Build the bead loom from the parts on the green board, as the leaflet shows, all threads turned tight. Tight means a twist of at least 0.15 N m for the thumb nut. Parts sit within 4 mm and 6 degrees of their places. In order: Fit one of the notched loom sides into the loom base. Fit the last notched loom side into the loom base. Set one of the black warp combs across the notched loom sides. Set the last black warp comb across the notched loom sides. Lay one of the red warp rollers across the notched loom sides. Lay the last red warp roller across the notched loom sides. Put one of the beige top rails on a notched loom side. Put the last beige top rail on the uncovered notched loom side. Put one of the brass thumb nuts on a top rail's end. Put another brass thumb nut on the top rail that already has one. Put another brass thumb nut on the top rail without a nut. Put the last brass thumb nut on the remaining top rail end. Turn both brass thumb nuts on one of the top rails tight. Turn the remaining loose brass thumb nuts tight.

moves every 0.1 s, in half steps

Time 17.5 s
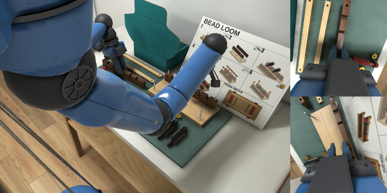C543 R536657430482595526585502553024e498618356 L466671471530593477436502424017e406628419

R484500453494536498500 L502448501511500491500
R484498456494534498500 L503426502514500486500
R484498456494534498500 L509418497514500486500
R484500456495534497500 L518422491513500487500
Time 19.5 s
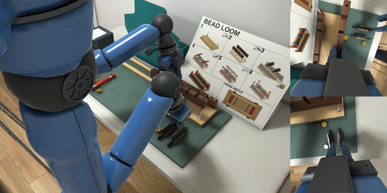C543 R519657381523594524574500432024e461636312 L523651422527593474430500428017e436618409

R492520487503510499500 L501512498
R496524495
R501516498 L499500502
hold
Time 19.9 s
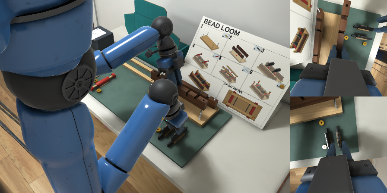C543 R519660380524594525571500430024e459636308 L523652423527593474430500428017e435618409

R500500500
hold
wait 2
R502508501500502500500 L498500499
R504520505 L498502499
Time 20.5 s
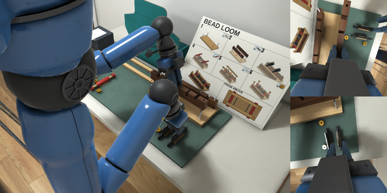C543 R519661380524594525571500430024e459636308 L523652423527593474430500428017e435618409

R508536510 L500506500
R511544512 L500508500
R510538509 L500512500
R506524506 L500512500
